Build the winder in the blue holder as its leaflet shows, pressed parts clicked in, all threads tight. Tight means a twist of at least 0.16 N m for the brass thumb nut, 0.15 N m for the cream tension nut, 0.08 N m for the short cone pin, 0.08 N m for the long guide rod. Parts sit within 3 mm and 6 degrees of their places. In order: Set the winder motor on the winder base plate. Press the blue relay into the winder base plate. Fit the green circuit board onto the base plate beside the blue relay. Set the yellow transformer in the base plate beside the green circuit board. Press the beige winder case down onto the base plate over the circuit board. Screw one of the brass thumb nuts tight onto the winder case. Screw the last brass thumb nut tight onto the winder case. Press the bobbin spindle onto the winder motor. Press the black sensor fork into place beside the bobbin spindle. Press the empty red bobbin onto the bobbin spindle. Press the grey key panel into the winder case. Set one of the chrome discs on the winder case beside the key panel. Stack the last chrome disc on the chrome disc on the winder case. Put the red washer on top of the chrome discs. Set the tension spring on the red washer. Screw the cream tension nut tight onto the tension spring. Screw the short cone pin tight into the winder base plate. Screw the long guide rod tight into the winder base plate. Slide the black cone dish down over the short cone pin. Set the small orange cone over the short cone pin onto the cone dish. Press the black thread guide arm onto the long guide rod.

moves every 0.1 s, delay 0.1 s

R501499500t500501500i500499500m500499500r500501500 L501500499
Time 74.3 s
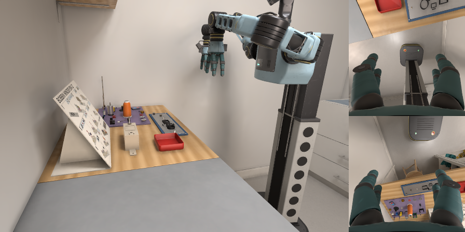C517 R556524586500600500508500400112t519434631i519566631m481566631r481434631e611451637 L552522500500600500492500600112t519566631i519434631m481434631r481566631e582484432

Rt500512500i500488500m500488500r500512500 L507500490
L516502474
Rt500511499i500489499m500489499r500511499 L526504456
Rt500511499i500490499m500490499r500510499 L534505442
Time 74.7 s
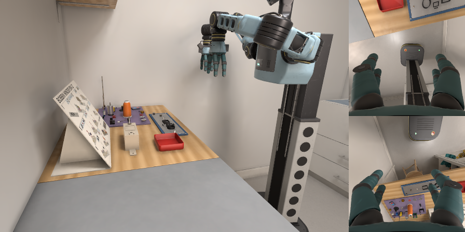C517 R556524586500600500508500400094t519445631i519556632m481556632r481444632e611451637 L554522496500600500492500600112t519566631i519434631m481434631r481566631e584484429

R502499498t500512500i500489500m500489500r500511500 L539506433
Rt500513500i500488500m500488500r500512500 L542507428
Rt500513500i500488500m500488500r500512500 L544508425
Rt500512500i500488500m500488500r500512500 L545508424
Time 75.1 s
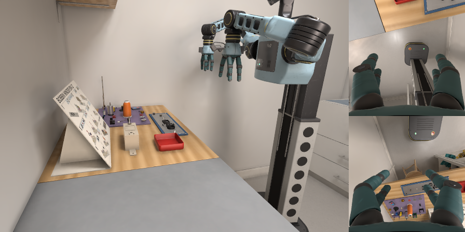C517 R556524585500600500508500400067t519460631i519543631m481543631r481457631e611451637 L565524474499600501492499600112t519566631i519434631m481434631r481566631e601488412

Rt500512500i500488500m500488500r500512500 L544507425
Rt500505500i500488500m500488500r500512500 L543507428
Rt500505500i500495500m500495500r500505500 L540506434
Ri500495500m500495500r500505500 L536506441
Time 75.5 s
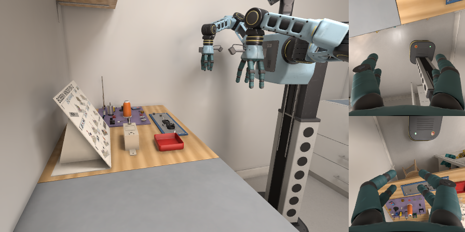C517 R556524585500600500508500400042t519471631i519530631m481530631r481470631e610451637 L578527449499600501492499600112t519566631i519434631m481434631r481566631e631493402

Rt500505499i500494499m500494499r500506499 L527504456e551507507
Rt500511497i500483495m500483495r500517495 L516502474e528505504
Rt500504499i500493498m500493498r500507498 Le509504502
Rt500497501i500503501m500503501r500497501
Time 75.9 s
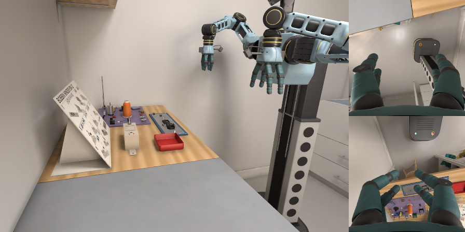C517 R556524585500600500508500400024t519480629i519520629m481520629r481480629e610451637 L586528435500600501492499600112t519566631i519434631m481434631r481566631e651495403

L501500500
hold
hold
Rt500499500
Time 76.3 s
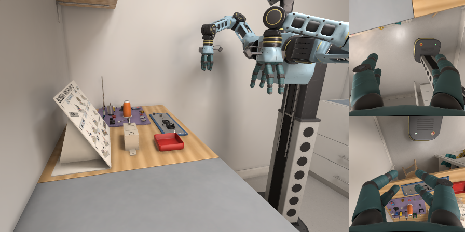C517 R556524585500600500508500400034t519475631i519525631m481525631r481475631e610451636 L586528435500600500492500600112t519566631i519434631m481434631r481566631e652495403

R502500501 L502499501
R503499501 L502499501
hold
hold
hold
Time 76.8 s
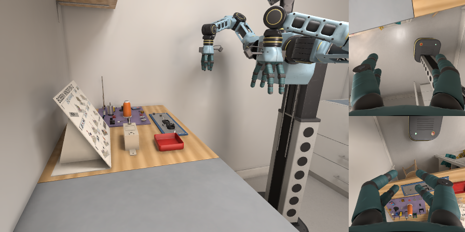C517 R557524585500600500508500400035t519474631i519525631m481525631r481475631e611451637 L586528435500600500492500600112t519566631i519434631m481434631r481566631e652495403

hold
hold
B501499503
R501500501 B503495510
B505489520
